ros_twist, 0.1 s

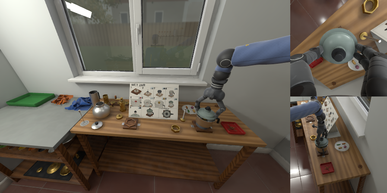R 599 -542 156, -1 0 -100, 82 58 0, 94, tips 0 -57 176, 15 59 178, -15 60 178. Base. Camera 143 -23 578, 86 -15 -49, -17 -98 -1

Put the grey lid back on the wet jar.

twist: {linear: {x: 0.000, y: -0.002, z: -0.038}, angular: {x: 0.00, y: 0.00, z: 0.00}}
gripper: {position: 0.080}
thumb: {thumb_x: 0.000, thumb_y: 0.000, thumb_z: 0.000}
index: {index_x: 0.000, index_y: 0.000, index_z: 0.000}
middle: {middle_x: 0.000, middle_y: 0.000, middle_z: 0.000}
cmd_vel: {linear: {x: 0.000, y: 0.000}, angular: {z: 0.00}}
